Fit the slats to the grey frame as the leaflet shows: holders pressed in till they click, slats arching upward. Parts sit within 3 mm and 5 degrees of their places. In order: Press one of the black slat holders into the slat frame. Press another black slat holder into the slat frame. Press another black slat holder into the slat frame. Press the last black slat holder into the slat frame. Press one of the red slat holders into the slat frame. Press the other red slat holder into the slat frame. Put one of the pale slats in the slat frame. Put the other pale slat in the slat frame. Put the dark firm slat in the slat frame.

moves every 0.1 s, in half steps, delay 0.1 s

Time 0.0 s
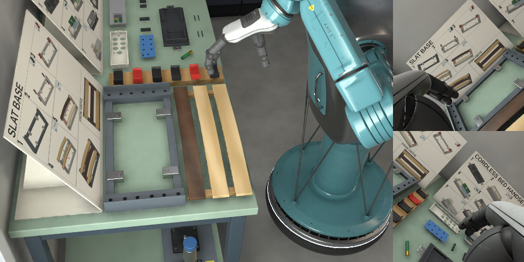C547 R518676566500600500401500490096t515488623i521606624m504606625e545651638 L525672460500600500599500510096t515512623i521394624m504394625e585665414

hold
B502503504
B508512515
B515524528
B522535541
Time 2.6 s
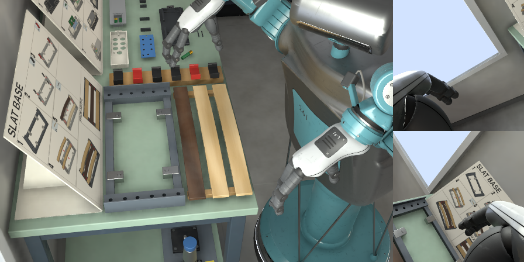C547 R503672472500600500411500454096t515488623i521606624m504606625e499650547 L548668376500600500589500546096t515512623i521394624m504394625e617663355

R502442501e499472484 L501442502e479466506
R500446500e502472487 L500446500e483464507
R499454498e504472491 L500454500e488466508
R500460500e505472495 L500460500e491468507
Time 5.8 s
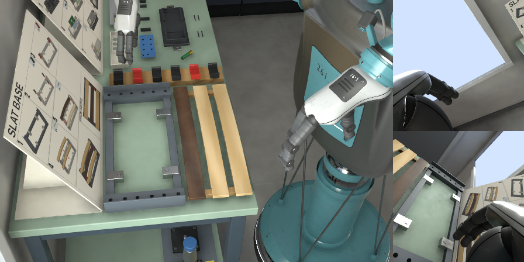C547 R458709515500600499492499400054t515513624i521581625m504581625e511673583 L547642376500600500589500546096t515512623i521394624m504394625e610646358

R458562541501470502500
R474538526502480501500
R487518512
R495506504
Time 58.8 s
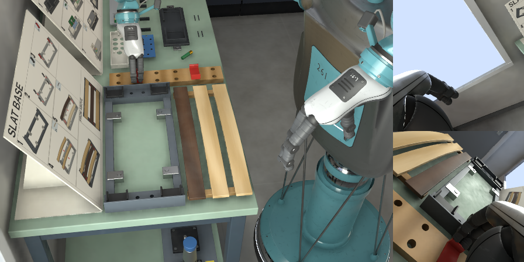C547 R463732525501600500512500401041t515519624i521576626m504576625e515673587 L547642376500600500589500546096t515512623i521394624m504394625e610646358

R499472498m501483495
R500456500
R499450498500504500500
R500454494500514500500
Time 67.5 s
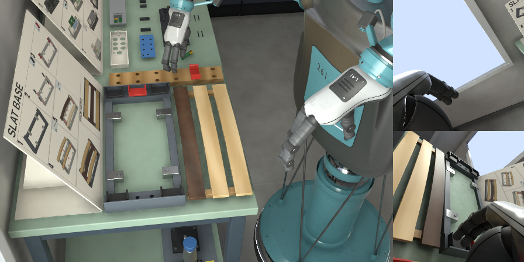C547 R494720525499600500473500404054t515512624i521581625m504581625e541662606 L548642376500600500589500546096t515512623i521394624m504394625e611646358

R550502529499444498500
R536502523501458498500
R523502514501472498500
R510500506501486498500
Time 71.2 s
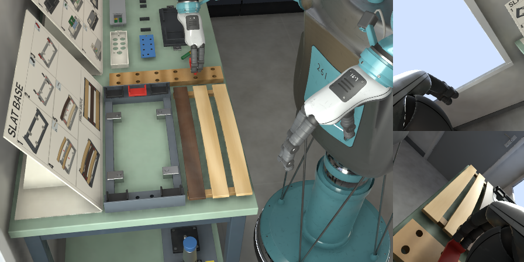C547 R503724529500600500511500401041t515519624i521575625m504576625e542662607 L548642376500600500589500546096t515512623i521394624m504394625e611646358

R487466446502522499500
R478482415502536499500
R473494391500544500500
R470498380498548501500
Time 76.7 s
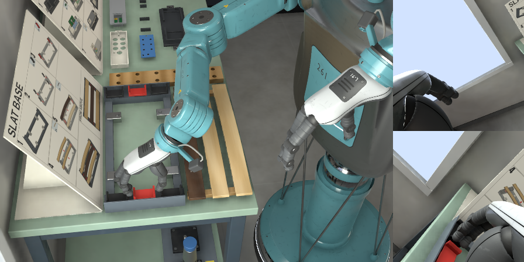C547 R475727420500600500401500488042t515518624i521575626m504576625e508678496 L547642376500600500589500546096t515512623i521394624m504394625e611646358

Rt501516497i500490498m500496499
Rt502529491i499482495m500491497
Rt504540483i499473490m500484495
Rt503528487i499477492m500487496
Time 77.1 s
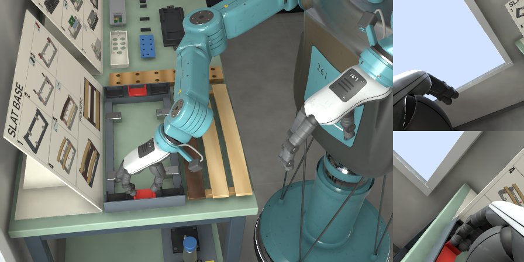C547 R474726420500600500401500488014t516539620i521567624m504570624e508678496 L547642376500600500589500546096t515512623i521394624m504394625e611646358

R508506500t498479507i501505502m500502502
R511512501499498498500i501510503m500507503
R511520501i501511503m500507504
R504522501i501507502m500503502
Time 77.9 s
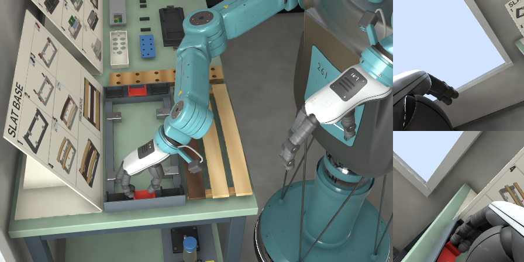C547 R474729420498600499401498487028t515529623i521573626m504571625e508680497 L548642376500600500589500546096t515512623i521394624m504394625e611646358

Rt500493501i500497499
Rt500492502i500497500
Ri500497500m500500503
Rt500487501i500502499m500505503
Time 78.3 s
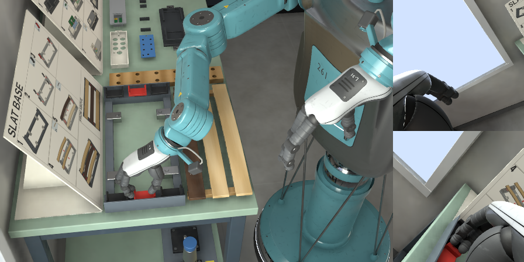C547 R474729420498600499401498487028t515527624i521571626m504569624e508679497 L548642376500600500589500546096t515512623i521394624m504394625e611646358

R509514502t500482500i500507499m500511503
R509502502t500480500i499508499m500513503
R509480502t499478501i500504501m500513503
R514456506t498477501i500502501m500508501
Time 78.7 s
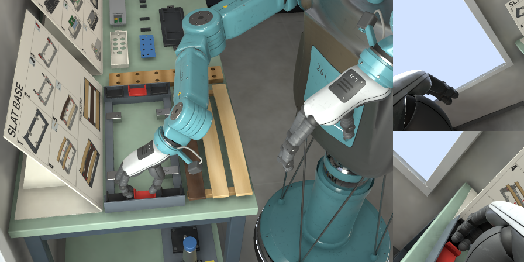C547 R475727420500600499401500487046t516517624i521578625m504579627e508678497 L547642376500600500589500546096t515512623i521394624m504394625e610646358

R527456523t499491500m500501499
R541470542t500506500i500499500m500496498
R559486562t500510500e472500556
R573496575t500509500m500497499e473506560
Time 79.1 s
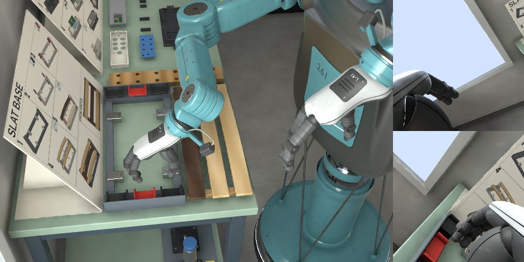C547 R483720428500600499401499487051t515512624i521577626m504578625e503677505 L547642376500600500589500546096t515512623i521394624m504394625e611646358

R579500581e477512558
R580502583e482502553
R581500581e482476545
R582500583e484458538
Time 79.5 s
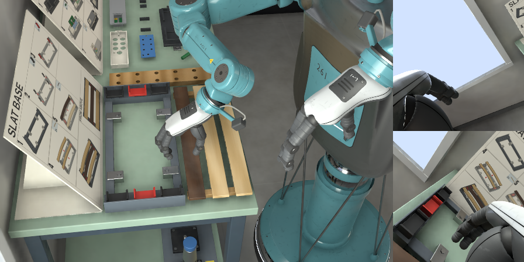C547 R500720445499600498401499487046t515516624i521577626m504577625e499676517 L547642376500600500589500546096t515512623i521394624m504394625e611646358

R582502583e487446529
R579502581e494438516
R579502580e496436507
R571502575e501438498
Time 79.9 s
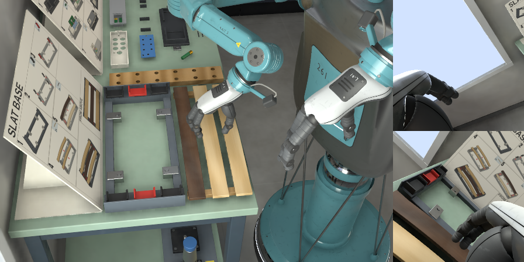C547 R517720462499600498401499487045t515516624i521577626m504577625e497664522 L548642376500600500589500546096t515512623i521394624m504394625e611646358

R554502557e506448490
R535500536e507460488
R517500516e507476490
hold
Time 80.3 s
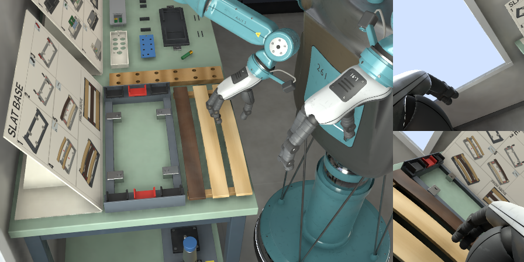C547 R525720470500600499401499487045t515516624i521577626m504577625e497656520 L548642376500600500589500546096t515512623i521394624m504394625e610646358

hold
hold
R504510501502500499500
R507522502e506498484
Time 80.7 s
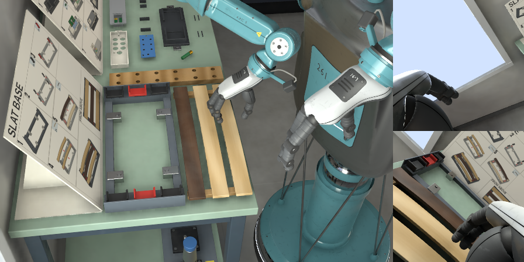C547 R526721471500600500401500487045t515516624i521577626m504577625e498656519 L547642376500600500589500546096t515512623i521394624m504394625e611646358

R505534503e504494484
R500538500500502500500e502506487
R500538500e502518487
R500532500
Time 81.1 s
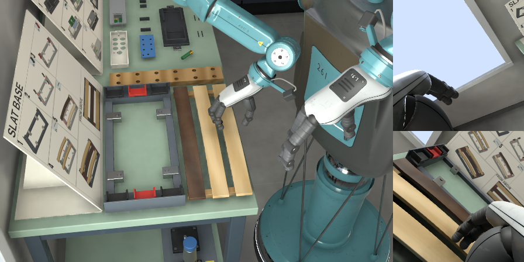C547 R526729471500600500401500488045t515516624i521577626m504577625e498657516 L547642376500600500589500546096t515512623i521394624m504394625e611646358

R502522501
R506514500
R506510500
R504506501
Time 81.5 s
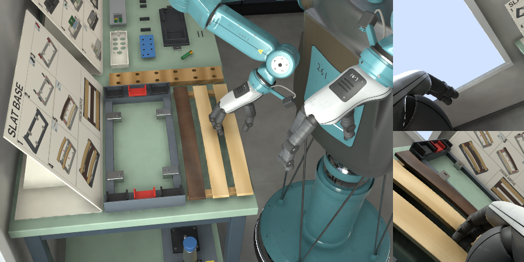C547 R527732471500600500401500488045t515516624i521577626m504577625e498660515 L548642376500600500589500546096t515512623i521394624m504394625e611646358

R502504501
hold
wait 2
Rt500502500i500496499m500498500
Rt500507500i500491500m500492500
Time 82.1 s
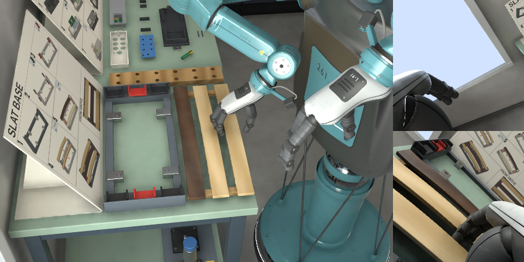C547 R528733471500600500401500488045t515516624i521577626m504577625e499660514 L548642376500600500589500546096t515512623i521394624m504394625e611646358

Rt500511500i500488500m500489500
Rt500511500i500490500m500489500
Rt501506499i500496499m500499500
Rt502522494i499487496m500496498
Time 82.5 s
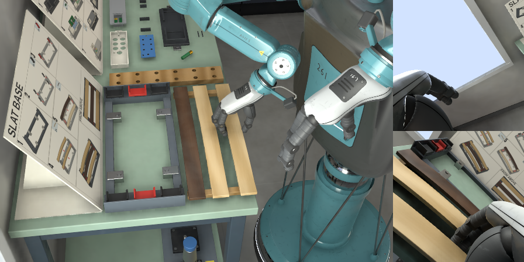C547 R528733471500600500401500488034t515521625i521569626m504570626e498660514 L547642376500600500589500546096t515512623i521394624m504394625e611646358

Rt504537486i499478491m500490495
Rt505541483i499474490m500487495
R500498500t505542482i499471489m500484494
R500492500t505541483
R500484500
R500470500
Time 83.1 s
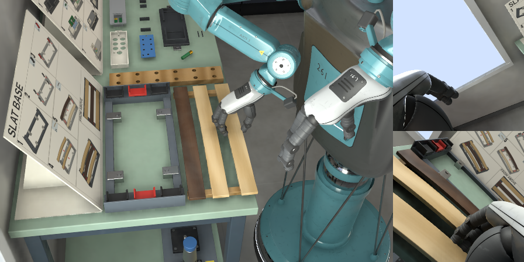C547 R528732471500600500401500488031t515523624i523569625m504570625e498659515 L547642376500600500589500546096t515512623i521394624m504394625e611646358

R496460499
R478458496
R457464494
R424478490e489474563
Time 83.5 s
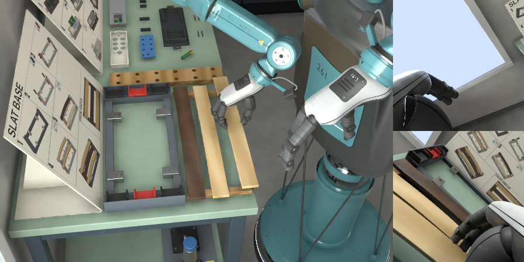C547 R525724471500600500401500488031t515523625i523569625m504570625e498654520 L548642376500600500589500546096t515512623i521394624m504394625e611646358

R397490488e491482571
R382496486e493490571
R380498486e497498555
R380500486e497504542
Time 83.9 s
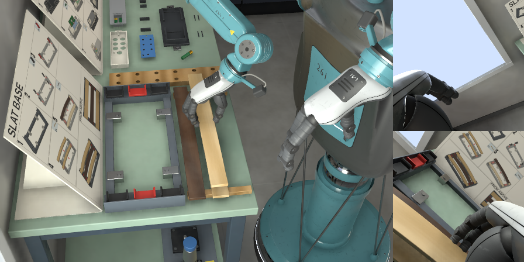C547 R503722468501600501401501488031t515523625i523569625m504570625e496651534 L547642376500600500589500546096t515512623i521394624m504394625e611646358

R377500485e499504532
R377500485e499506519
R380500486e499510502
R384502485e498512494
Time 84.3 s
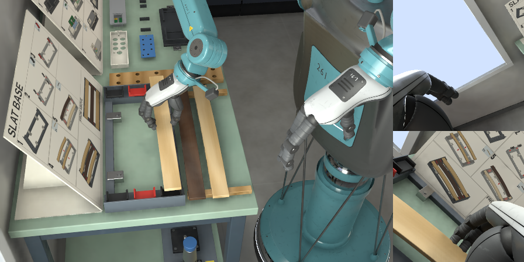C547 R477722465501600501401501488031t515523625i523569625m504570625e496653538 L548642376500600500589500546096t515512623i521394624m504394625e611646358

R392500485e498512486
R420500489e498512486
R450500491e499510488
R476500494e500504492
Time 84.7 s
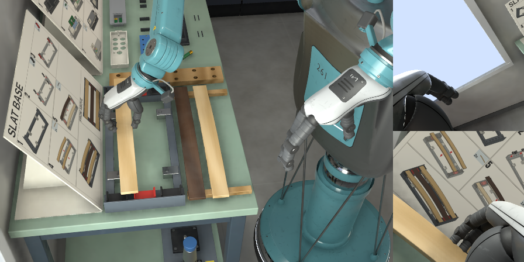C547 R457722463501600501401501488031t515523625i523569625m504570625e496655535 L547642376500600500589500546096t515512623i521394624m504394625e610646358

hold
hold
hold
hold
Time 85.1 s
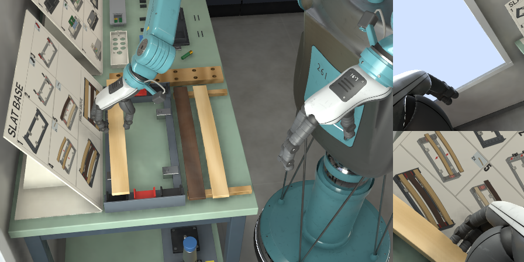C547 R456722462500600500401500488031t515523625i523569625m504570625e496655535 L547642376500600500589500546096t515512623i521394624m504394625e611646358

hold
R500502500t506542482m501485495
hold
hold
hold
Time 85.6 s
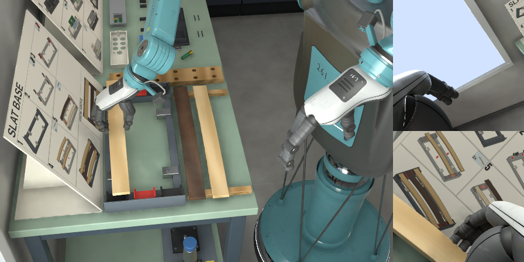C547 R455722462500600500401500488031t515523625i523569625m505570625e496655535 L547642376500600500589500546096t515512623i521394624m504394625e611646358

R496506499506502500500
R491512498511504501500
R494518500509504502500
R498516501
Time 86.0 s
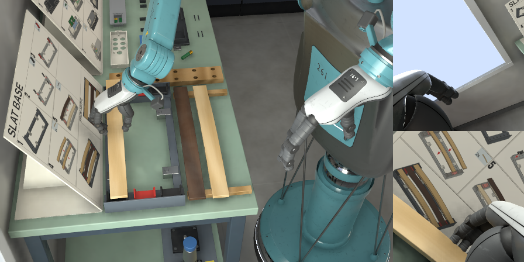C547 R454725462500600505400500490031t515523625i523569625m505570625e496656531 L547642376500600500589500546096t515512623i521394624m504394625e611646358

R501512498
R501508496498500499500
R500506494
R501504496496500499500
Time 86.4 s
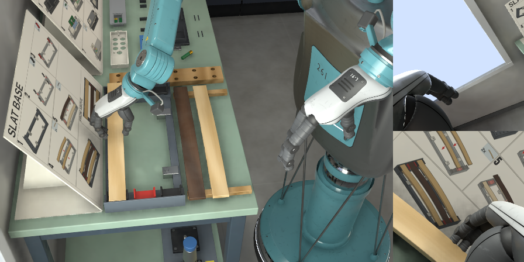C547 R454727462500600505400501491031t516523625i523569625m505570625e496658531 L547642376500600500589500546096t515512623i521394624m504394625e610646358

R501506498
R502508499494500500500
R500510500
R501510502496500499500
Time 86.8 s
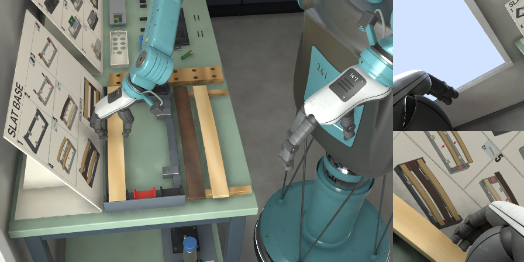C547 R454729462500600502400500491031t515523625i523569625m505570625e495659532 L547642376500600500589500546096t515512623i521394624m504394625e610646358

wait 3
R502502499t503523494i497485496m500492498
R502500499t500501500i500499500m500499500
R502498499t500499500i500501500m500501500
Rt500499500i501501500m500501500
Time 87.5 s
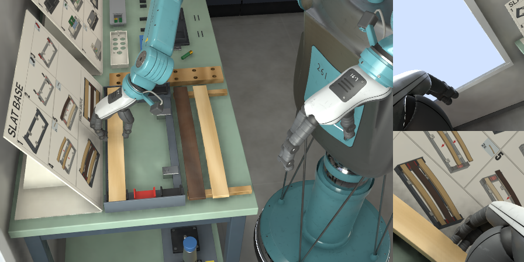C547 R454729462500600500400500491034t515522625i522570626m505571626e495659533 L547642376500600500589500546096t515512623i521394624m504394625e611646358

R500492500t500498500i501501500m500502500
R502482501t500498500i501502500m500502500
R511470503t501492499i500507499m500508499
R526462505t500495499i498508499m500506499e503470510
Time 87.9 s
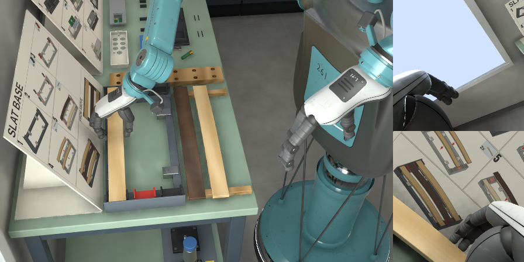C547 R455726462501600500400501491039t515519625i524573626m505574626e495657534 L547642376500600500589500546096t515512623i521394624m504394625e611646358

R560466506500498500500t500497500i498504500m499503500
R592478509t500501500i498500500m499499500
R612490514500498500500
R621496517e502486508
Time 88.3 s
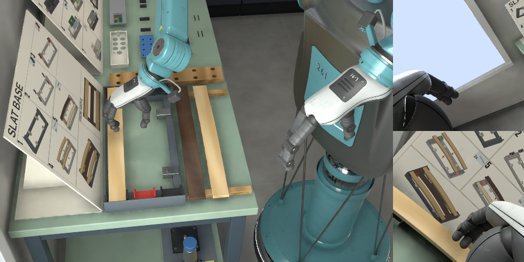C547 R470720463500600500401500490047t515516624i521578625m504578625e496653538 L548642376500600500589500546096t515512623i521394624m504394625e611646358

R627500516t500501500m500499500e502486493
R627502516502498499500e502488479
R625502514e500492471
R615502515501498498500e503496460
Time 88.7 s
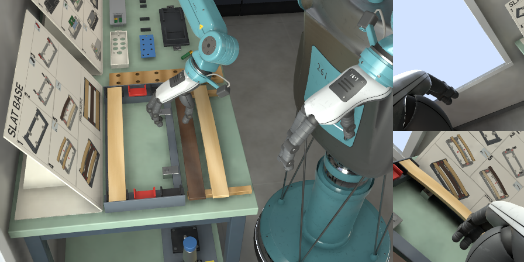C547 R496720467499600500401499488046t515516624i521577625m504577625e496650534 L548642376500600500589500546096t515512623i521394624m504394625e611646358

R586500511
R556500507
R528502503
R508502500500500500500
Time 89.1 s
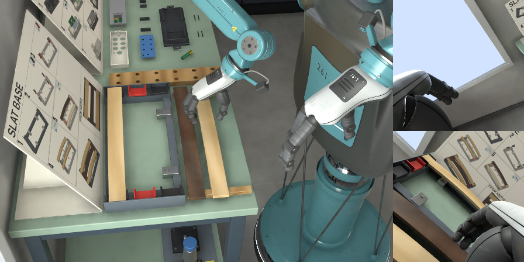C547 R512720469500600500401500488045t515517624i521577625m504577625e497650529 L548642376500600500589500546096t515512623i521394624m504394625e611646358

hold
R500500500
hold
R502506499
R504516499
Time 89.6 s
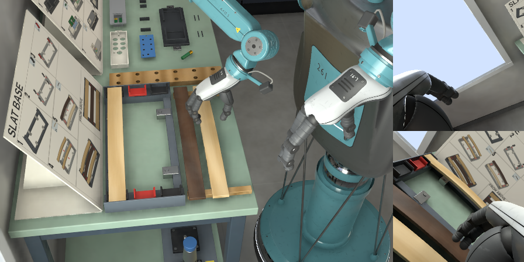C547 R513721469500600500401500488045t515517624i521577625m504577625e497651528 L547642376500600500589500546096t515512623i521394624m504394625e611646358

R504528499499500498500
R502536499
R500540500
R500536500
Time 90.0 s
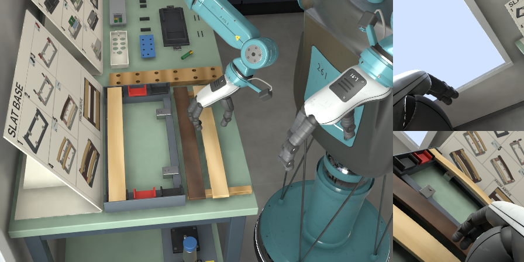C547 R513728469501600500401501488045t515517624i521577625m504577625e496655527 L547642376500600500589500546096t515512623i521394624m504394625e611646358

R501528502
R504518501
R504510501e502500491
R504508501
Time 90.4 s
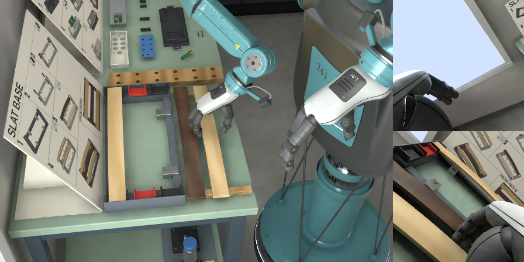C547 R514732469501600500401501488045t515517624i521577625m504577625e496658525 L547642376500600500589500546096t515512623i521394624m504394625e611646358

R504504501
hold
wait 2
Rt500505500i500495500m500494500
Rt500511500i500489500m500489500
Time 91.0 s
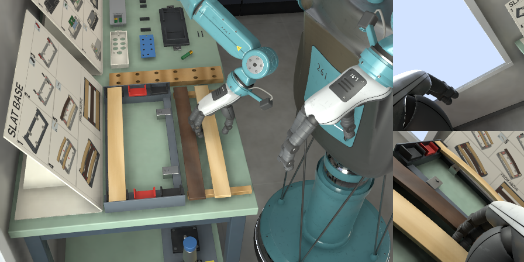C547 R514732469500600500401500488045t515517624i521577625m504577625e496658525 L548642376500600500589500546096t515512623i521394624m504394625e610646358

Rt500511500i500488500m500491500
Rt500504500i500495500m500500499
Rt501514497i500493498m500496498
Rt503530490i499484494m501491496
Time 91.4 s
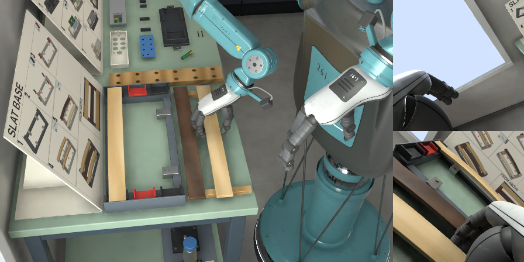C547 R514732469501600500401501488033t515522625i521571626m504571625e496658525 L547642376500600500589500546096t515512623i521394624m504394625e610646358

Rt504540483i499476491m501486495
hold
R500496500t504539483i499472490m500483494
R500490500
R499476498
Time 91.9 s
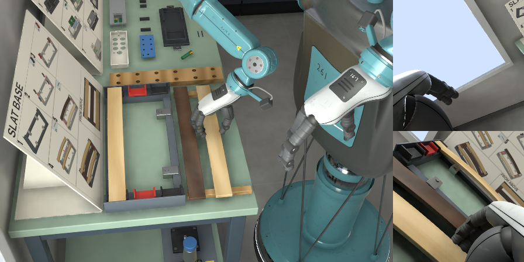C547 R514732469501600500401501488031t516524624i521570625m504571625e496658525 L547642376500600500589500546096t515512623i521394624m504394625e610646358

R500464500
R489458499
R472460497
R448470494
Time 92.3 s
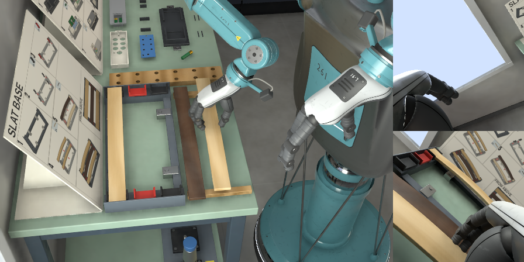C547 R512724469501600500401501488031t516524624i521570625m504571625e496653529 L548642376500600500589500546096t515512623i521394624m504394625e610646358

R424484490e500486537
R407494487e500492535
R403498488e500498529
R418500490
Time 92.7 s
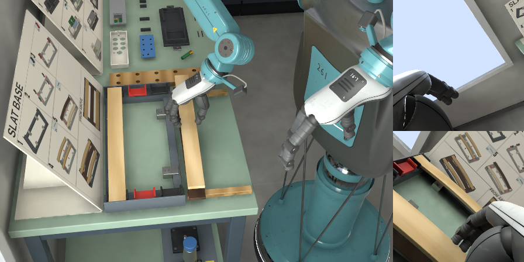C547 R494722466501600500401501488031t516524624i521570625m504570625e496651536 L547642376500600500589500546096t515512623i521394624m504394625e610646358

R442500494
R468500497
hold
R498500499
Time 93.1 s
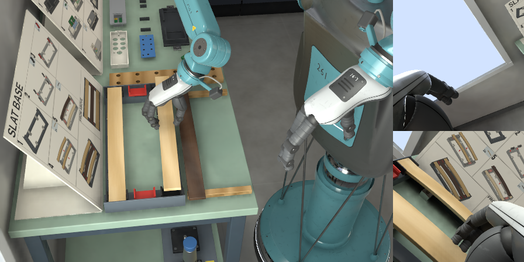C547 R485722465501600500401501488031t516524624i521570625m504570625e496652538 L547642376500600500589500546096t515512623i521394624m504394625e611646358

R500500500
hold
R500500500
R496508499494498502500
R494516500490496501500
R496520501492496500500
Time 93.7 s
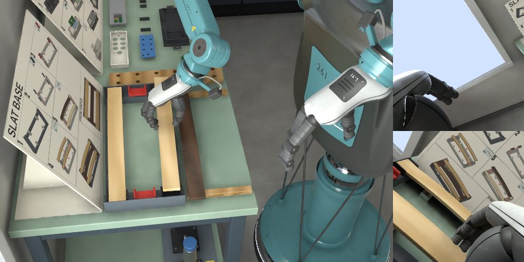C547 R485723465500600497401500487031t516524624i521570625m504570625e496654539 L548642376500600500589500546096t515512623i521394624m504394625e611646358

R500518500
R501512502
R499508504
R500506506502500499500
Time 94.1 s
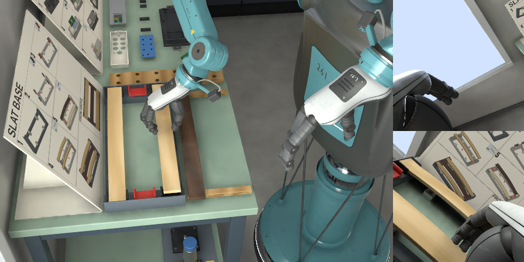C547 R485726465500600495401499485031t516524624i521570625m504570625e496656540 L547642376500600500589500546096t515512623i521394624m504394625e611646358

R499506504504500501500
R498506501506500500500
R500510500506502500500
R502510499t502540483m501484495
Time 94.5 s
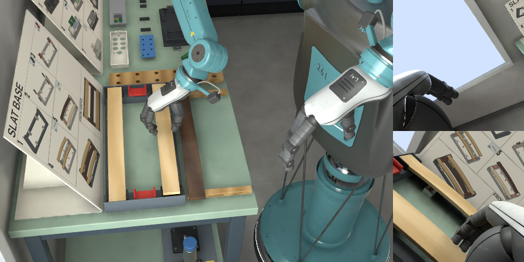C547 R484728466500600498401500485031t516524624i521570625m504570625e496656539 L548642376500600500589500546096t515512623i521394624m504394625e611646358

R499510498502500501500
hold
R500504500502500499500
hold
